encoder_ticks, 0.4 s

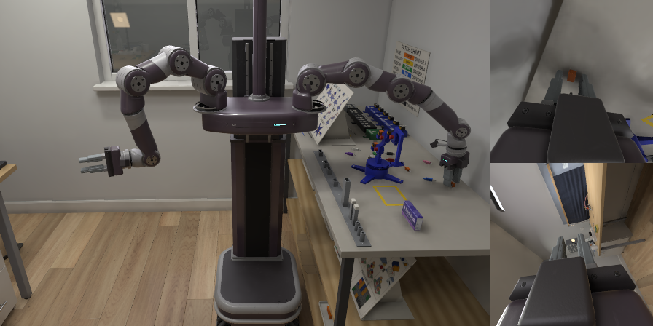R joints 51 58 37 99 18 -103 99, 302 -601 171, 35 -94 0, 8 3 -100, 26. L joints 81 79 17 32 -5 45 -56, 133 753 21, -5 12 -99, 38 -92 -13, 34. Torso joints 782. Base. Camera 1479 -42 725, -91 -1 -42, -1 100 -1
2634,2707,2464,3173,2257,878,3175,26,2972,2946,2243,2417,1991,2564,1416,34,782,0,0,2048

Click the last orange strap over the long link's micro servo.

2633,2707,2464,3173,2257,878,3175,26,2972,2947,2241,2416,1990,2565,1417,0,782,0,0,2048
